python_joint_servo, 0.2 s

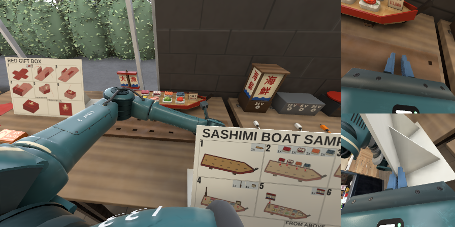R joints -47 116 16 82 -13 101 -95, 337 -363 907, -47 77 -44, 83 21 -51, 3. L joints 80 13 -102 94 -153 88 105, 567 35 796, 77 20 -61, 25 -97 1, 17. Torso joints 276. Base. Head 20 40. Camera 110 29 1214, 73 26 -64, 34 -94 0
right.servo_j([-0.813, 2.029, 0.280, 1.434, -0.230, 1.770, -1.666])
right.gripper.move(0.003)
left.servo_j([1.399, 0.232, -1.773, 1.638, -2.664, 1.527, 1.833])
left.gripper.move(0.017)
torso.move(0.276)
base.move(0.000, 0.000, 0.000)
head.move(0.346, 0.691)

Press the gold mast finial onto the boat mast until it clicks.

right.servo_j([-0.818, 2.030, 0.282, 1.431, -0.224, 1.775, -1.667])
right.gripper.move(0.000)
left.gripper.move(0.007)
head.move(0.345, 0.690)
